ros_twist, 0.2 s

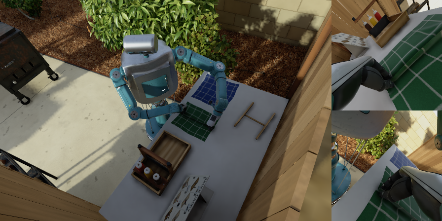R 325 134 15, 0 0 -100, -55 84 0, 0, tips 15 38 125, 24 48 125, 6 48 126. L 541 272 15, 0 0 -100, -55 84 0, 0, tips 15 -36 125, 21 -49 125, 5 -46 125. Base. Camera 1199 -107 1330, -58 7 -81, 32 94 -15

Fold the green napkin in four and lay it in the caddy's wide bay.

right_twist: {linear: {x: 0.006, y: 0.003, z: 0.031}, angular: {x: 0.00, y: 0.00, z: 0.00}}
right_gripper: {position: 0.000}
right_thumb: {thumb_x: 0.000, thumb_y: 0.000, thumb_z: 0.000}
right_index: {index_x: 0.000, index_y: 0.000, index_z: 0.000}
right_middle: {middle_x: 0.000, middle_y: 0.000, middle_z: 0.000}
left_twist: {linear: {x: -0.005, y: -0.006, z: 0.029}, angular: {x: 0.00, y: 0.00, z: 0.00}}
left_gripper: {position: 0.000}
left_thumb: {thumb_x: 0.000, thumb_y: 0.000, thumb_z: 0.000}
left_index: {index_x: 0.000, index_y: 0.000, index_z: 0.000}
left_middle: {middle_x: 0.000, middle_y: 0.000, middle_z: 0.000}
cmd_vel: {linear: {x: 0.000, y: 0.000}, angular: {z: 0.00}}
